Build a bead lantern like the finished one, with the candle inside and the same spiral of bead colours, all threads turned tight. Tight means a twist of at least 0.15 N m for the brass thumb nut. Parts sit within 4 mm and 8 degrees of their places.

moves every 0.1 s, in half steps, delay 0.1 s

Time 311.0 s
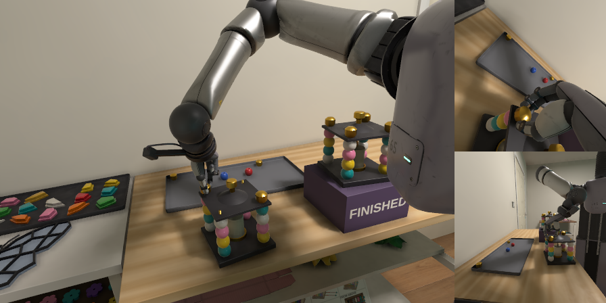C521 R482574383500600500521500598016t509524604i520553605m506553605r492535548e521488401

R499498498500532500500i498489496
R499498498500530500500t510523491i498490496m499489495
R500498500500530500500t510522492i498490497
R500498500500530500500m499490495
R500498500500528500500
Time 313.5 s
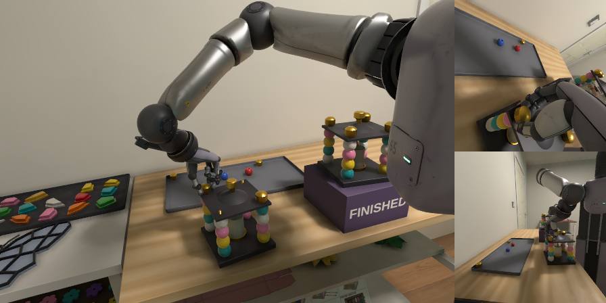C521 R482574383500600500569500572022t511521605i520556606m505555605r492536547e518492400

R510454518t501496500m500505500r500499503
R526450553500500500500t501496500i500505500m500505500r500499504
R541460585500504500500m500504500r500499504
R552476611500508500500r500499505
R555488623500512500500r500499504
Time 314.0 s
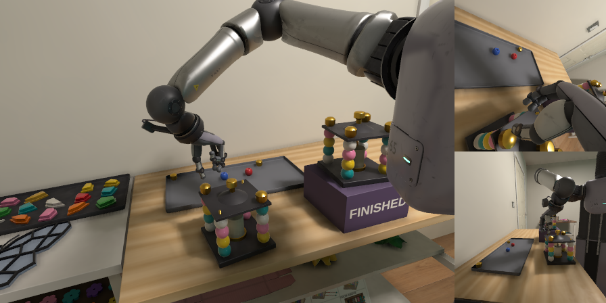C521 R487566395500600500569500572033t512516605i520562606m505562605r492534552e528488408

R556498625500514500500
R556504625502516499500r500500502
R555508623502518499500
R555512623502518499500
R556516625500520500500
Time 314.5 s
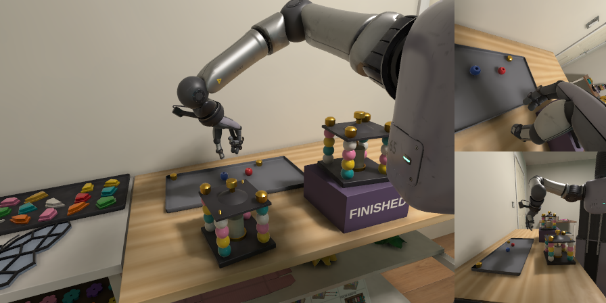C521 R498567421500600500577500564033t512516605i520562606m505562605r492534555e546491419

R556518625500520500500
R556522625502520499500e557538525
R555526623502518499500e551540521
R555530621502518499500e537536515
R555534621502518499500t500499500i500501500m500501500
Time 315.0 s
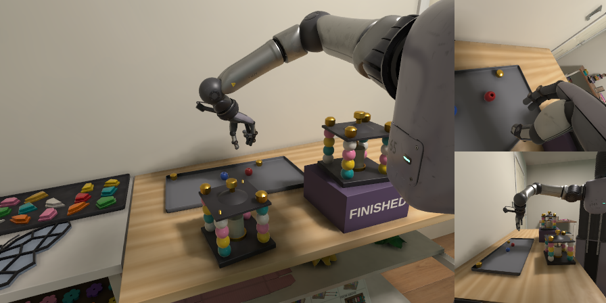C521 R509572447500600499585500553033t512516605i520562606m505562605r492534556e557498424

R554540619502518499500
R553548615502516499500
R548560608503512501500
R543568597503510501500
R533572573
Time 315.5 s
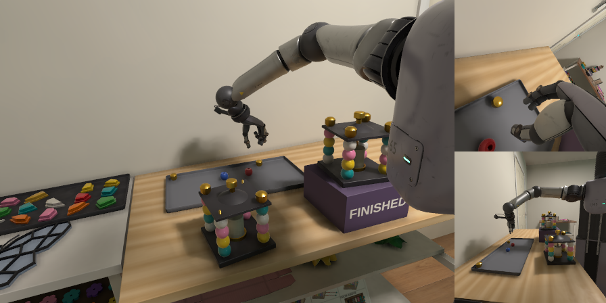C521 R520583470500600499590500544035t512515605i520563606m505563605r492534556e556504425

R520564546
R509542522
hold
R502506499
hold
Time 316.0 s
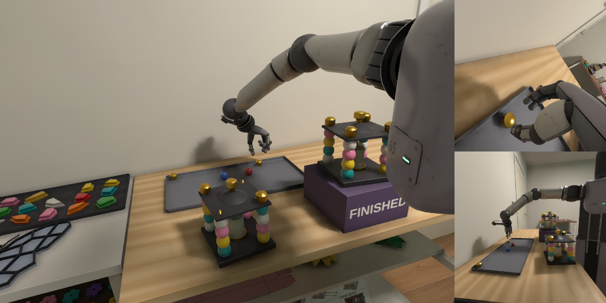C521 R522591476500600500591500542035t512515605i520563606m505563605r492534556e551508424

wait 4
R499496498
hold
hold
hold
R501514496t500501500i500499500m500499500
R503528495
R503540495
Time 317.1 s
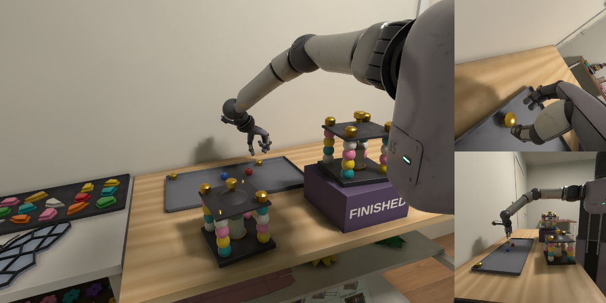C521 R522593476500600500591500542034t512516605i520563606m505563605r492534556e550509424

R501542496
R499536496500500500500
R501530496t500504500i500495500m500496500
R501518497t500505500i500494500m500495500
R501510497t500505500i500494500m500495500
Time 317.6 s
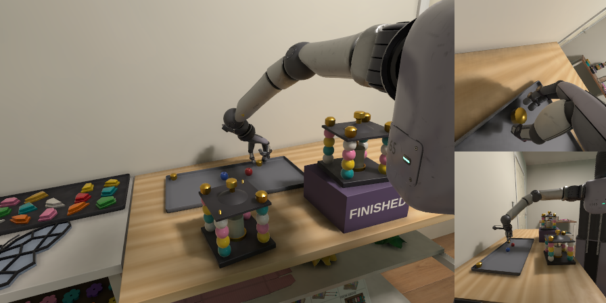C521 R522601476500600500591500542030t512518605i520560606m505561605r492534556e546514423

Rt500505500i500494500m500495500
R499498498t500504500m500495500
Rt500501499i500498499m500499499
Rt501506498i499496498m500499499r500500499
Rt501510497i499495498m500498498r500500497
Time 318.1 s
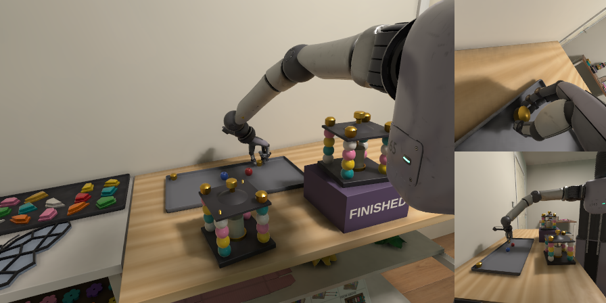C521 R522601476500600500591500542020t512522605i520555606m505555605r492534556e546514423

R501492497
R501470497i499494499m500497499
R501442496r500500498
R499408490500498500500r500500498
R497384478500494500500r500500498
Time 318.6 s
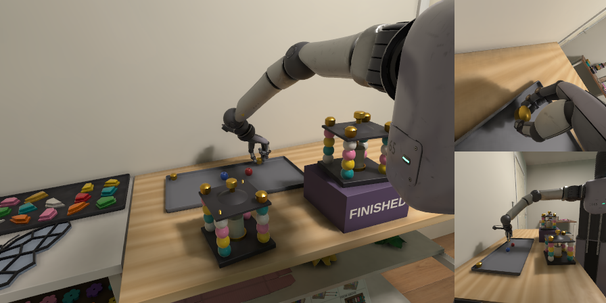C521 R522596476500600500591500543018t512523604i520555606m505554604r492534552e550509424

R492372463500486500500t502510498i499493498m500496499r500500498
R488374445500476500500t502512497i499492498r500500498
R482382426500466500500r500500498
R477392413500460500500t502513496i499491497m500495498r500501498
R473404399500456500500
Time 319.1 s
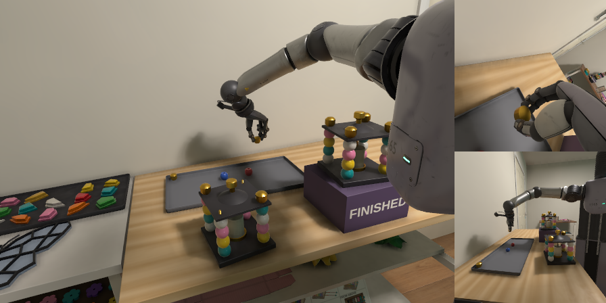C521 R520574468500600500585500552018t512524604i520554606m505554604r492534549e564503426

R471416392499454498500
R469430386499452498500
R469442386500452500500r500501499
R469454386500452500500
R471462385500452500500
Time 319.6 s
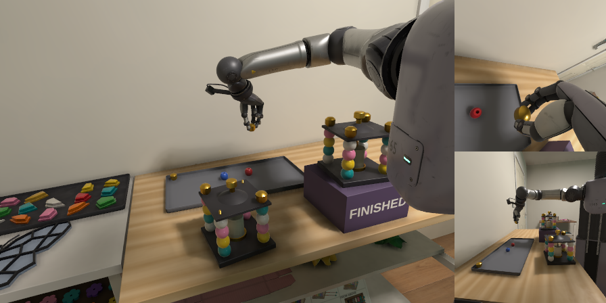C521 R514557445500600500561500579017t512524604i520554605m505554604r492535547e574506426

R470470384499452498500
R470474384500452500500e475458496
R469480382497452499500e464454493
R469486382497452499500e456448489
R467492380497452499500
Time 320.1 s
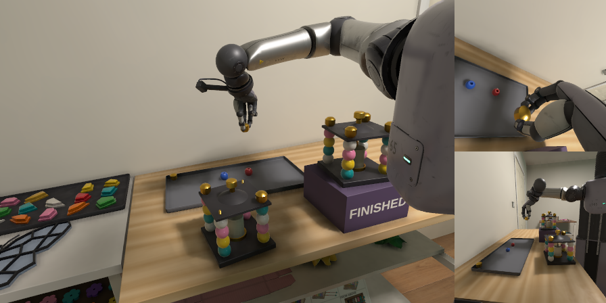C521 R507551421500600500531500595017t512524604i520554605m505554604r492536547e569497425

R466496378498452501500
R467502374498452501500
R466508372498452501500
R465514368498452501500
R464520365498452501500
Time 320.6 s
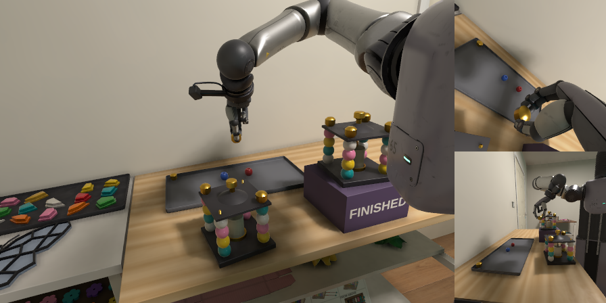C521 R501551397500600501498499600017t513524604i520554605m505554604r492536547e553483419

R464530365498456501500
R464540365498460501500e381478426
R466554372497468499500
R467566382497476499500
R476572409
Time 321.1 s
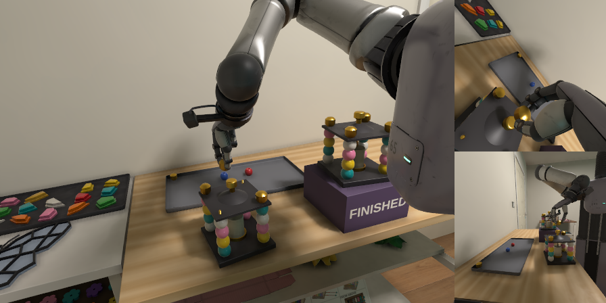C521 R493559371500600501469499595017t513524604i520554605m505554604r492536547e529479403

R484568438
R493548466
hold
Rt502511498i499492498
Rt502508498i499493498m500496499
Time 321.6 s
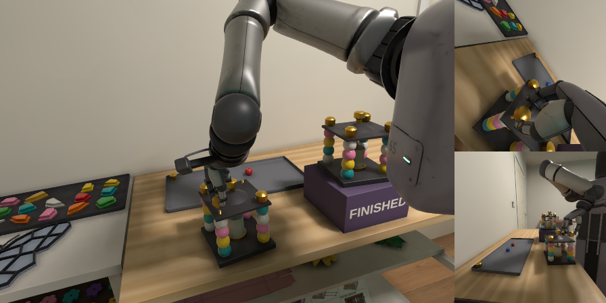C521 R491569361501600500466500594017t513524604i520554605m505554604r492536547e519483396

Rt502509498
Ri498494498m500497499
R500500500
R501502502
R499506503
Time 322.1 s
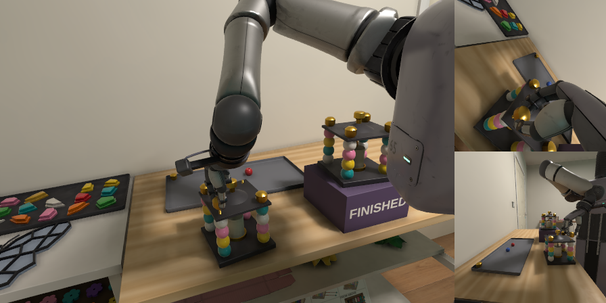C521 R491569361501600500466500594018t513523604i520554605m506553604r492536547e519483396

R501508502
R500510500
R501512497
R501512497
R499512498
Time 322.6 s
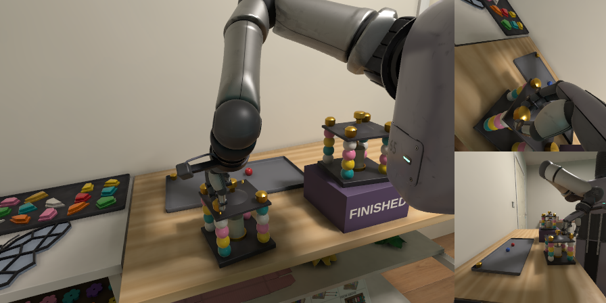C521 R491572361501600500466501594018t513523604i520554605m506553604r492536547e518484396

R499510498
hold
R501498497t500512497i499493498m500496498
hold
hold
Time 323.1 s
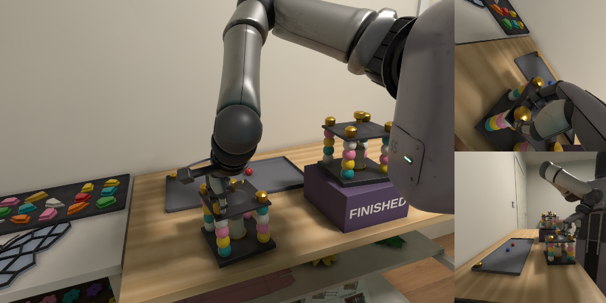C521 R491573361500600500466500594018t513523604i520554605m506553604r492536547e518484396

Rt501512497
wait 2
R499500498500508500500t500510497m499497499
R499500498500520500500t501512497m499496499
R499500498500556500500t501513496i499492498
R502498499500592500500m500495498
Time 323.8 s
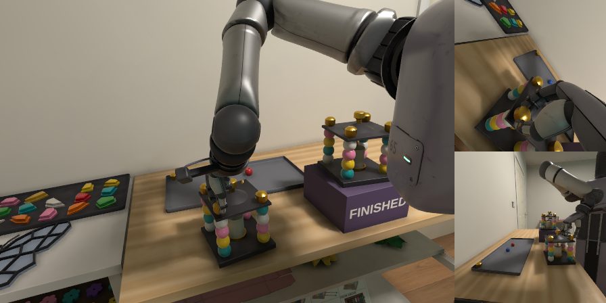C521 R490573361500600500472501596018t512523604i520554605m505553604r492536547e517485395

R502498499500620500500
R501500497502630499500
R501500497502634499500t503515496
R501498497502636499500t503517495i499492497m500494498
R502498499500636500500t504519494i498491497
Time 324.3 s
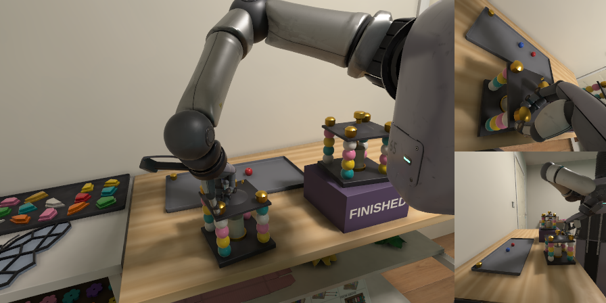C521 R490573361500600500552500585017t511523604i520553605m505553604r492536547e513491392

R502498499500636500500i498490497m500493497
R502498499500634500500t504519494
R502498499500634500500e529524549
R502500499500636500500
R502500499500636500500
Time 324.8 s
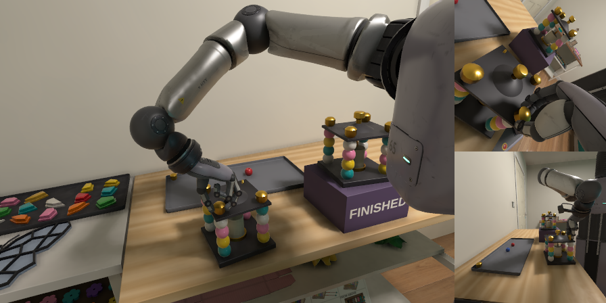C521 R490573361500600500600500506017t511523604i520553605m505553604r492536547e517495400

R502498499500636500500
R502498499500636500500
R502498499500636500500
R502498499500636500500
R502500499500636500500
